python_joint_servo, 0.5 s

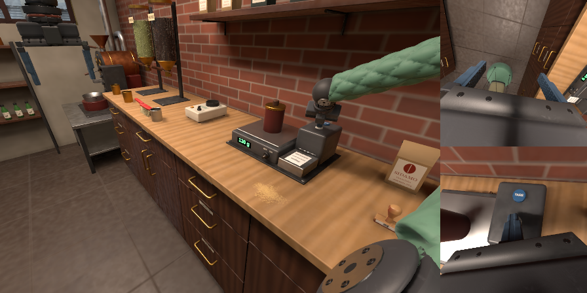R joints 24 129 -47 116 70 -53 -88, 461 -880 1068, 22 -61 -76, -94 -34 0, 0. L joints 122 11 -100 72 -60 97 -119, 810 -109 1292, 0 0 -100, 0 -100 0, 110. Torso joints 601. Camera 129 -64 1388, 67 -56 -48, -64 -77 0
right.servo_j([0.428, 2.250, -0.826, 2.028, 1.222, -0.928, -1.536])
right.gripper.move(0.000)
left.servo_j([2.126, 0.194, -1.737, 1.265, -1.040, 1.684, -2.084])
left.gripper.move(0.110)
torso.move(0.601)

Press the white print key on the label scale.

right.servo_j([0.456, 2.327, -0.766, 2.053, 1.343, -0.971, -1.612])
right.gripper.move(0.065)
left.servo_j([2.127, 0.197, -1.736, 1.268, -1.040, 1.684, -2.083])
